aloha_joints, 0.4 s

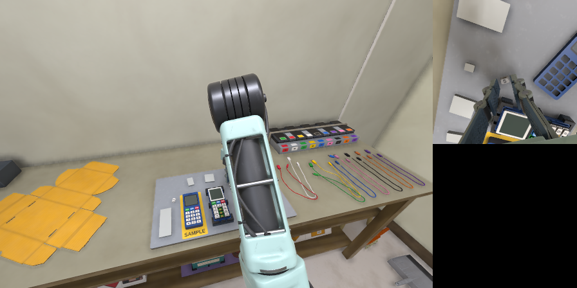R joints -4 38 -21 98 17 47 34, 535 -100 50, 0 0 -100, -85 -53 0, 25. Torso joints 387. Base. Camera 5 113 659, 79 -21 -57, -25 -97 0
[-0.074, 0.661, -0.362, 1.712, 0.298, 0.823, 0.591, 0.18, 0.387, 0.000, 0.000, 0.000]

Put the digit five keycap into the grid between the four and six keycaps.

[-0.069, 0.680, -0.353, 1.718, 0.305, 0.796, 0.584, 0.18, 0.387, 0.000, 0.000, 0.000]
